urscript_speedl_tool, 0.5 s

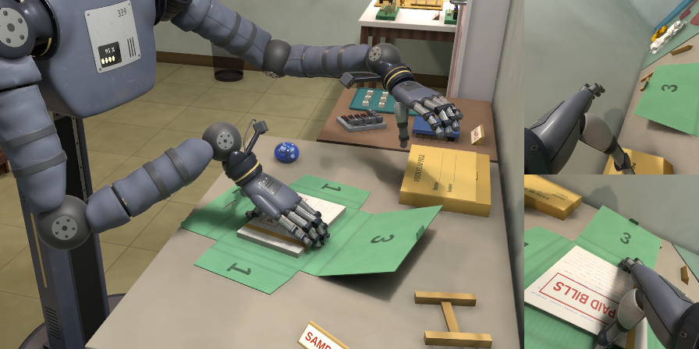R 50 633 1011, 14 98 17, 84 -3 -54, 96, tips 15 -36 106, 22 130 107, 4 131 108, -13 131 104, -30 124 85. L 320 485 1094, 27 86 -44, -20 49 85, 96, tips 18 35 110, 21 -130 107, 4 -130 109, -13 -130 105, -31 -123 86. Base. Camera 1392, 0 45 89, 100 0 0

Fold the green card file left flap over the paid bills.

speedl(in_tool([0.000, 0.000, 0.000, 0.00, 0.00, 0.00]), a=5) # right
rq_move(0) # right
set_thumb([0.000, 0.000, 0.000]) # right
set_index([0.000, 0.000, 0.000]) # right
set_middle([0.000, 0.000, 0.000]) # right
set_ring([0.000, 0.000, 0.000]) # right
set_little([0.000, 0.000, 0.000]) # right
speedl(in_tool([0.072, 0.055, -0.036, 0.23, 0.10, 0.04]), a=5) # left
rq_move(0) # left
set_thumb([-0.004, -0.031, 0.021]) # left
set_index([0.000, 0.032, 0.025]) # left
set_middle([0.000, 0.034, 0.024]) # left
set_ring([0.000, 0.030, 0.024]) # left
set_little([0.004, 0.032, 0.029]) # left
set_base([0.000, 0.000, 0.000])
